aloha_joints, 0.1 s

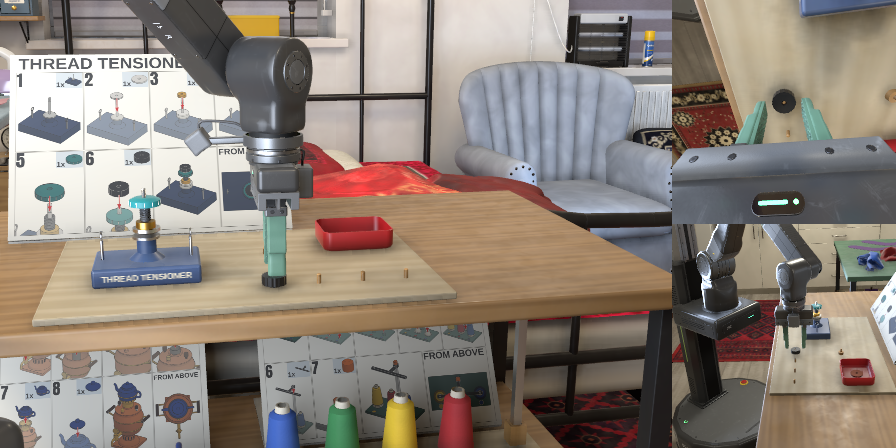R joints 9 45 85 0 50 47, 558 -141 42, 0 0 -100, 82 57 0, 41. Torso joints 416. Camera -282 -607 328, 88 40 -24, 42 -91 0
[0.152, 0.785, 1.481, 0.005, 0.877, 0.813, 0.37, 0.416]

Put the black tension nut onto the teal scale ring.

[0.151, 0.785, 1.479, 0.005, 0.880, 0.814, 0.37, 0.416]
